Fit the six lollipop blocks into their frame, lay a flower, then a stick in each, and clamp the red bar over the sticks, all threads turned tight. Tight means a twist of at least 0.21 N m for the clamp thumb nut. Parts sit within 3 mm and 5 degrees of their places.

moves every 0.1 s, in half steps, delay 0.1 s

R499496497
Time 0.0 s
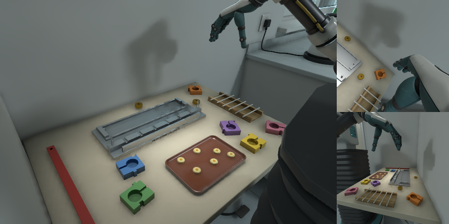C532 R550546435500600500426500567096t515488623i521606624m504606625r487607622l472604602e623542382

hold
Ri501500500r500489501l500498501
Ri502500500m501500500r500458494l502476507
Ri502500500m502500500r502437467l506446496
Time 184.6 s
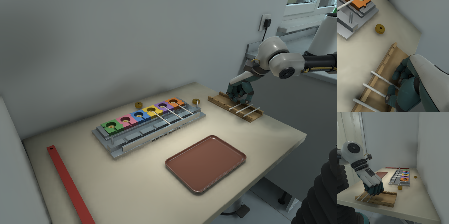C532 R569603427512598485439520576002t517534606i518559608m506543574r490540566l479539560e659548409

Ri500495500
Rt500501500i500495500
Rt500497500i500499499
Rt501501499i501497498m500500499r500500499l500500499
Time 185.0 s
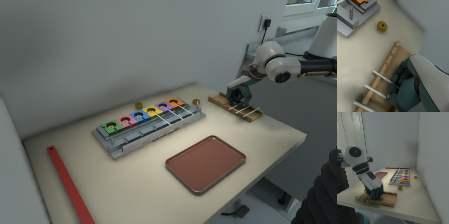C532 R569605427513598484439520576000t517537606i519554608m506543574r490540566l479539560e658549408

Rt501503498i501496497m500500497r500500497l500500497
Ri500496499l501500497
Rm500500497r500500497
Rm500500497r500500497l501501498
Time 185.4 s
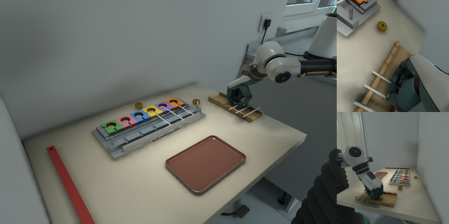C532 R569605427513598484439520576000t518537605i519552607m507543571r490540563l479539557e658549408

Rt500503499i501497498m500500497l500500498
R499496498m500500497r500500497l500500498
R499492498m500500497l500500498
R499474498
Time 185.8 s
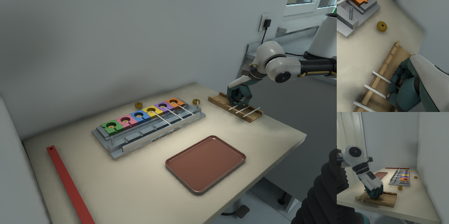C532 R569605427513598484439520576000t518537606i520552607m507544567r491540560l479540554e658549408

R497452499m500501498r499501498l500501498
R490438497501496502500
R482432496501488502500
R465438491501476504500i500496498r500502499
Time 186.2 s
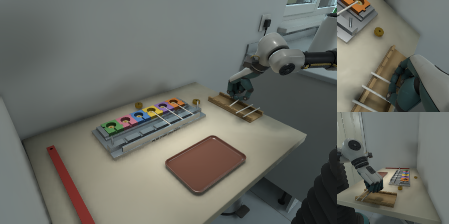C532 R568595427512598485437519575000t518537606i520552607m507544565r490541558l479541552e658542417

R445446490500466506500
R431460486498456507500
R421472486499448509500
R412482486500442511500
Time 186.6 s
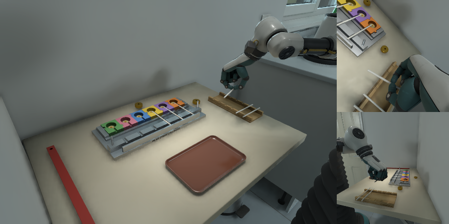C532 R557586426512599488419517556000t518537606i519552607m507544565r490542557l479541552e650542420

R408490486498440511500
R405494485496438512500
R405496485495436510500
R404496485495434510500
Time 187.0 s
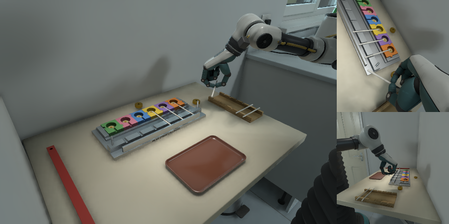C532 R538584423509599490402511517000t518537606i519552607m507544565r490542557l479541552e633548415

R404498485493434511500
R404498485493436509500
R411496487492440507500
R421496488492448507500
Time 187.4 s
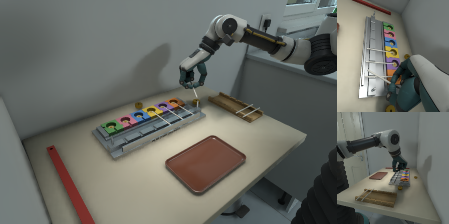C532 R518584420508599488404505471000t518537606i519552607m507544565r490542557l479541552e607546408

R437496489494456506500
R461496491497470503500
hold
hold
